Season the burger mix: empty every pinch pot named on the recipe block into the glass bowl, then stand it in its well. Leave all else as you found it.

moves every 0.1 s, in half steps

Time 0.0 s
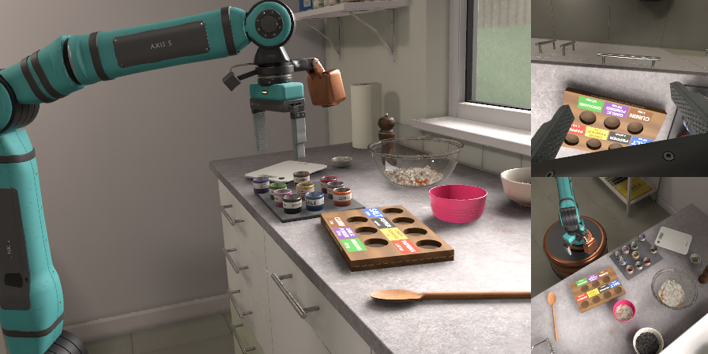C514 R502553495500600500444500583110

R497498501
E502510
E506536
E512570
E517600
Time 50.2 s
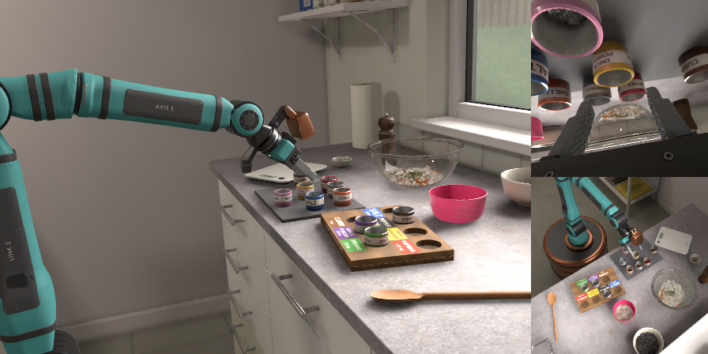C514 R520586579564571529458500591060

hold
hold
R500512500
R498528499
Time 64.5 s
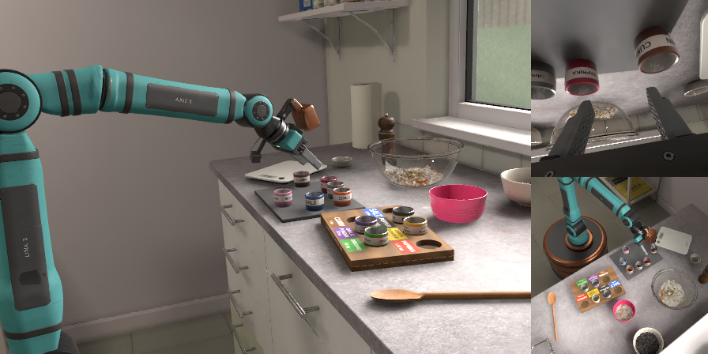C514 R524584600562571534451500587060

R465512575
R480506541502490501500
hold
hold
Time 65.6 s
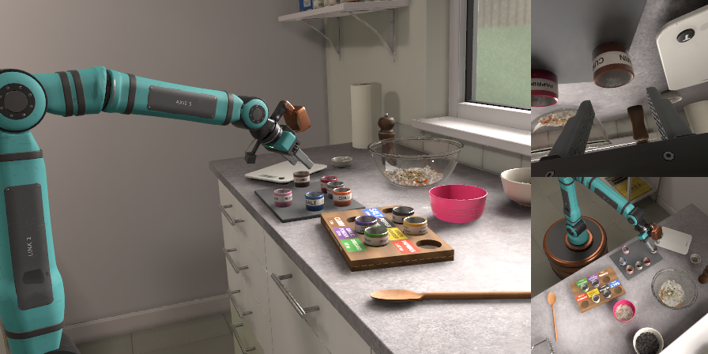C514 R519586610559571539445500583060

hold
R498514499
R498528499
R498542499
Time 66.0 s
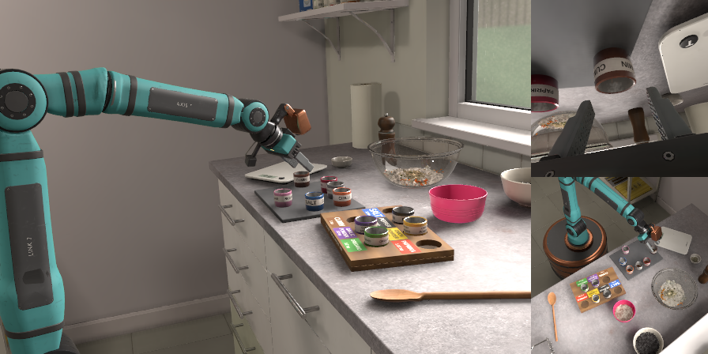C514 R519589610559571539445500583060

R500544500
R498532499
hold
hold
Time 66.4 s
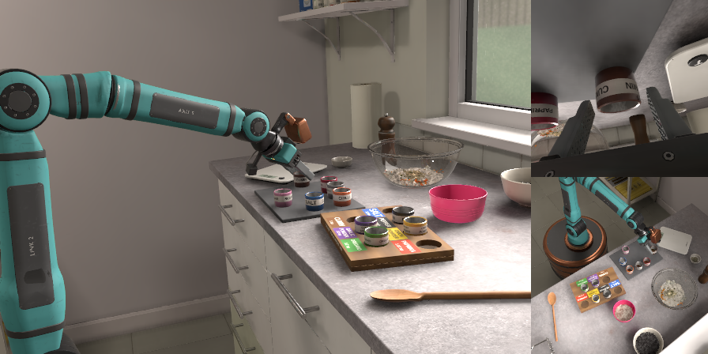C514 R520594610559571539445500583060

hold
hold
R498498499500500500477
hold
hold
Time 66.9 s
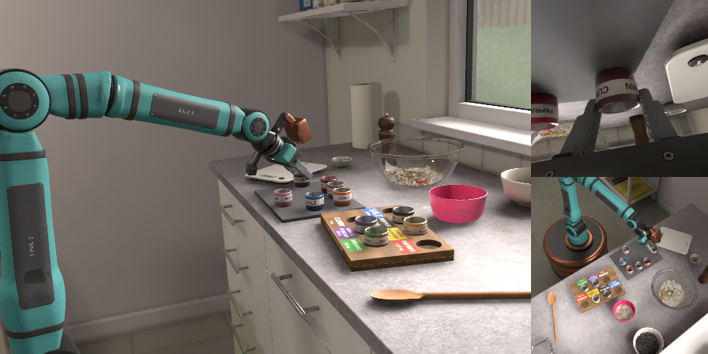C514 R520594610559571539445500583044

hold
R498488499
R498470499500500500492
R499444497
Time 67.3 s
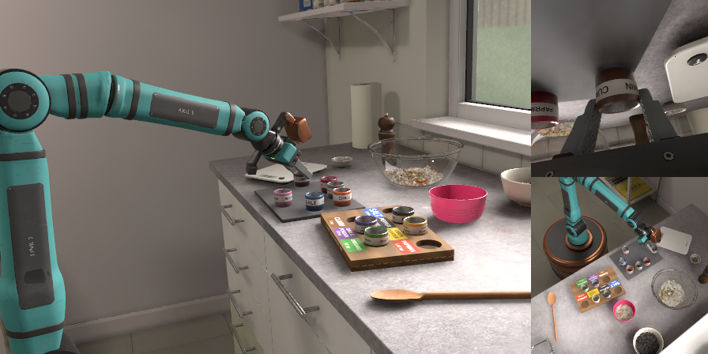C514 R520593610559571539445500583044

R501422498
R512408496
R532398492501498498500
R559400487
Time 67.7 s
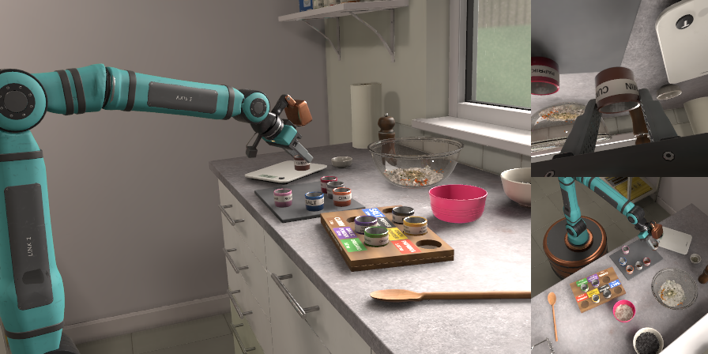C514 R521580609559571539445500583044

R584406482501496498500
R605420477500496500500
R619434474500496500500
R626446473500496500500
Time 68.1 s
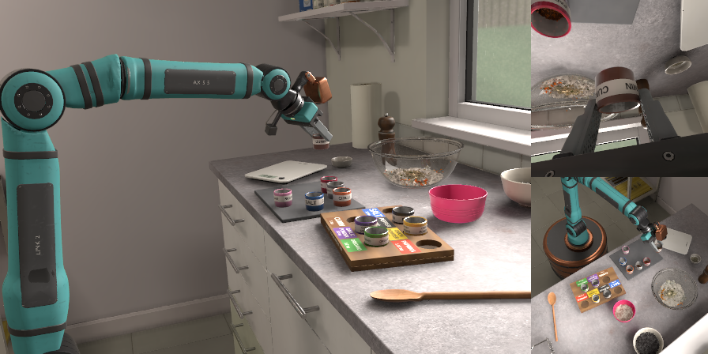C514 R534568607558571540443500582044

R630456471
R633466472500496497500
R634474471
R634482471501496498500
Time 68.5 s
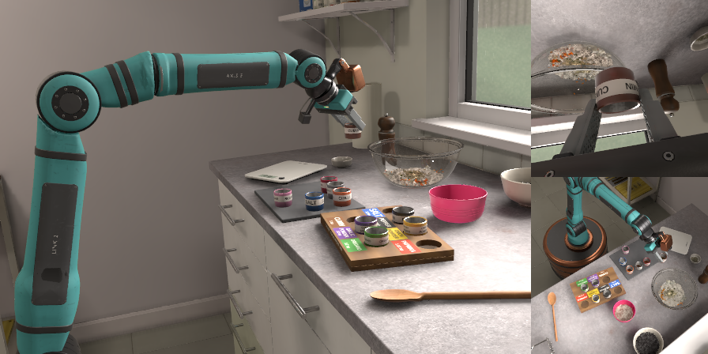C514 R558561602557571542441500581044

R630486472501496498500
R607490477
R566494485
hold
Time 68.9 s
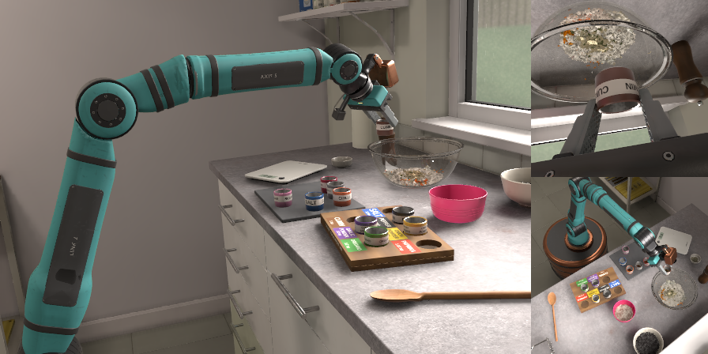C514 R577560598556571543439500579044

hold
hold
hold
hold
hold
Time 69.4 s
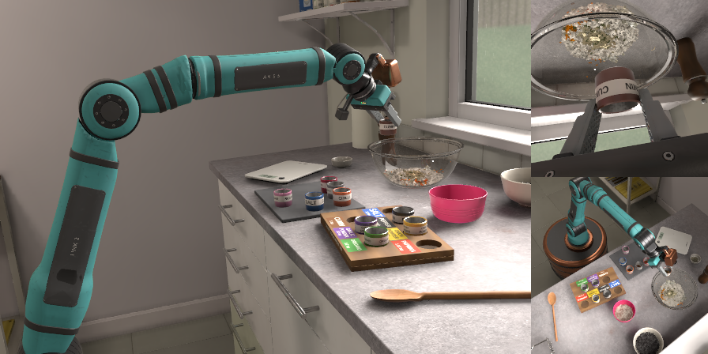C514 R577559598556571543439500580044

R496496502
hold
hold
R500496503516518512500
R505496504532536524500
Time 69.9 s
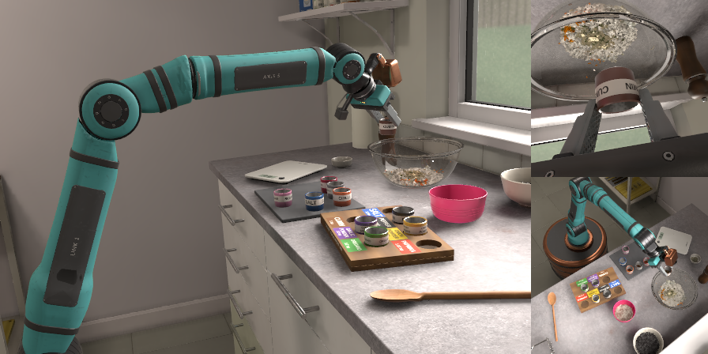C514 R577559598556571543443496582044

R511496506550556540500
R516494508562568548500
R524490511569576553500
R529486514572580556500
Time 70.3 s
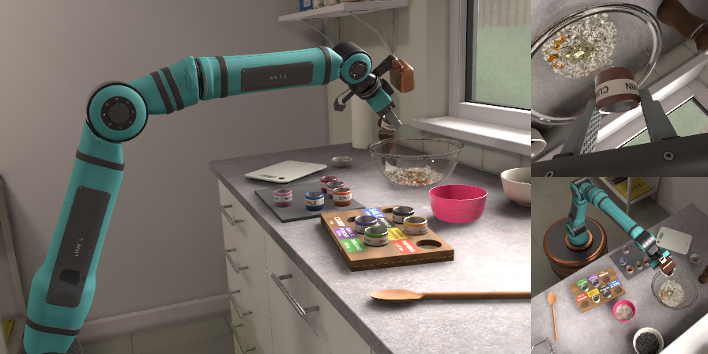C514 R581559599554570546482456588044

R535484516576580556500
R538478517577580557500
R541474517580578558500
R543472517582576558500
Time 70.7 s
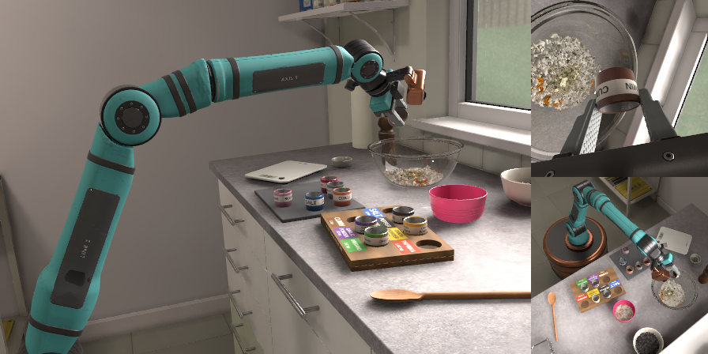C514 R587556602554566552535426558044

R544470519585572560500
R545466520589568559500
R542462520593562559500
R537458520596556557500
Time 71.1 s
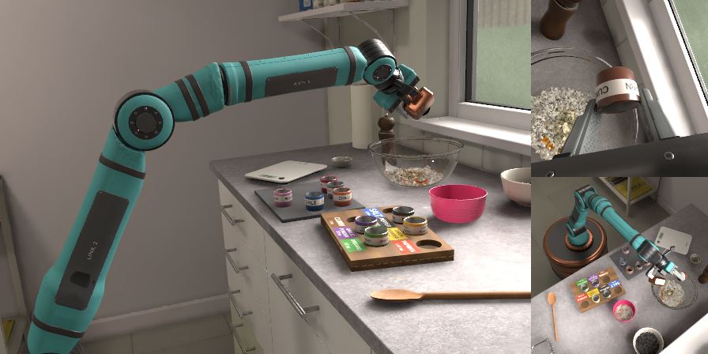C514 R595551605555556562572430500044

R524456517601548555500
R513454511604540551500
R504456507603530542500
R499460503598522530500
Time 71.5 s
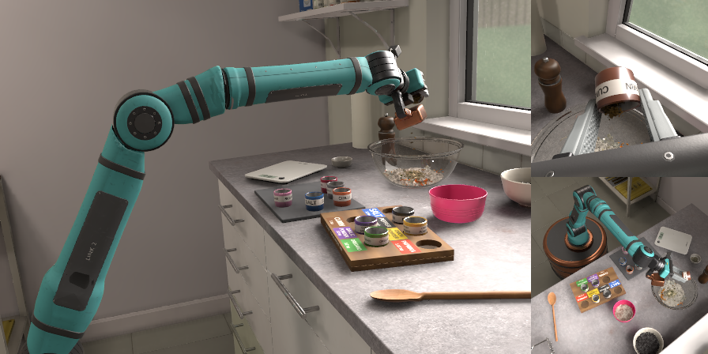C514 R597544607557532575581467452044

R499468503588514516500
R498474501579508502500
R497476499569504491500
R499482498549502489500
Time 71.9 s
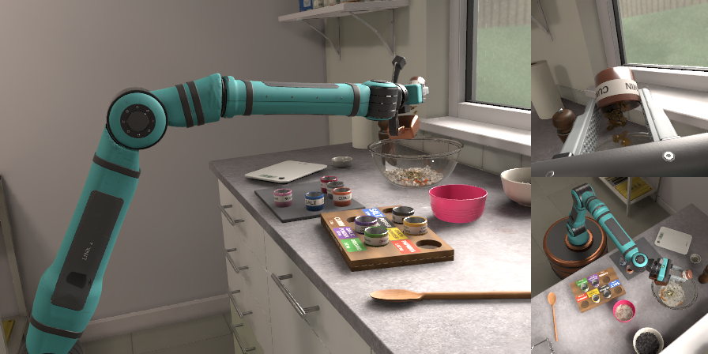C514 R598541608560499580580493440044

hold
hold
hold
hold
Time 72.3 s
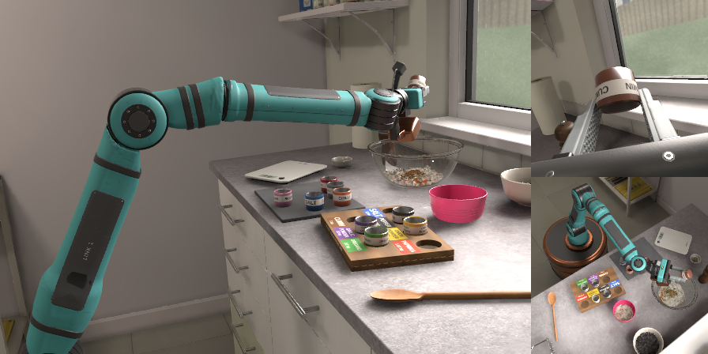C514 R598540607561492579579496439044

hold
R477502470478502491500
R457506440452504484500
R434510407424504470500
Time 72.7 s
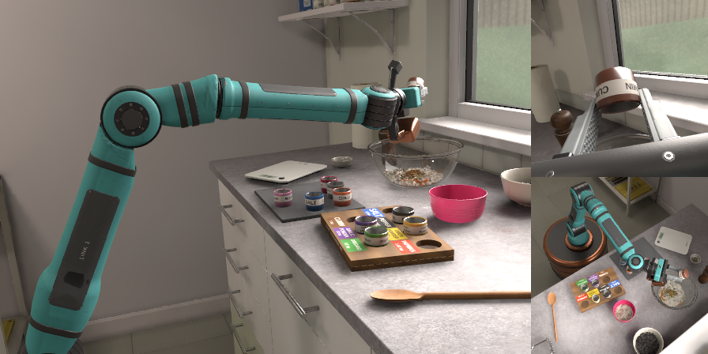C514 R595541602561499579578484439044

R424514392407502458500
R423522390395496449500
R428526389393492443500
R429526393390486442500
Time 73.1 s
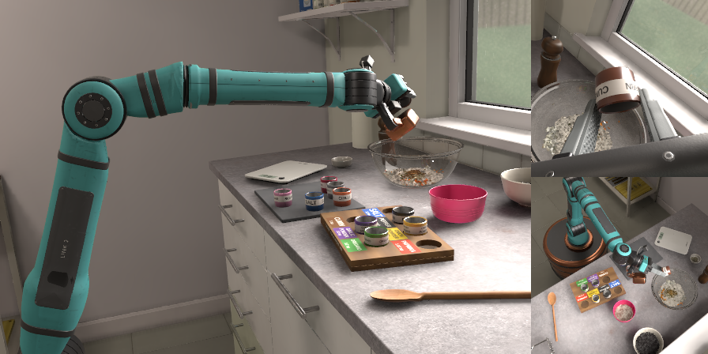C514 R583545584564525573567434464044

R431528394390480439500
R431528398389476441500
R432532399391470443500
R433534398390468445500
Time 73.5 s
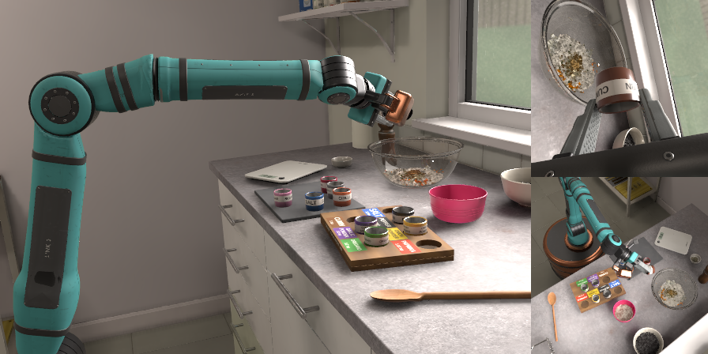C514 R572550568566545560541411521044

R433538396390464450500
R431542393387462453500
R428548387385460461500
R424556383386460467500
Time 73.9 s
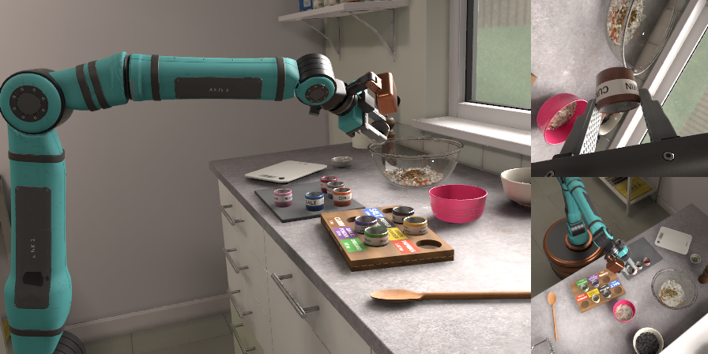C514 R563556552569558544513430571044

R421562378388464476500
R424570381399472485500
R429576387414482491500
R439580404436492496500
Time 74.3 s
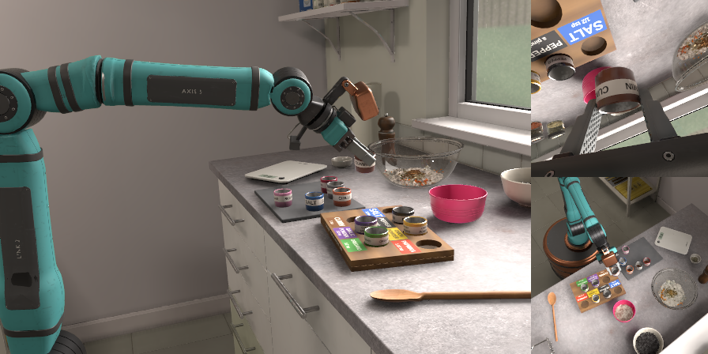C514 R550569531571569517491485599044

R450582422456500500500
R463582446476504502500
R475580466
R485572483
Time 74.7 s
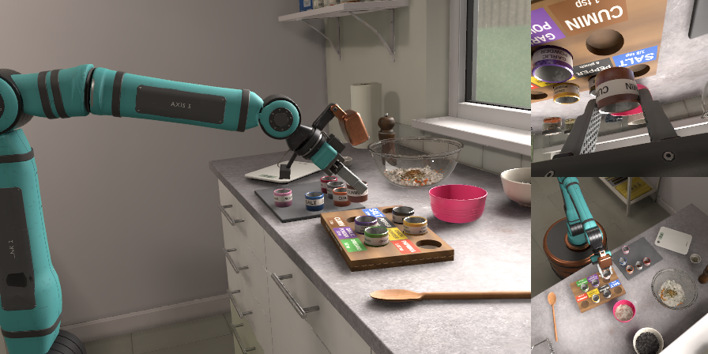C514 R545580523571571506492500600044

R493562493
R496540498
hold
hold
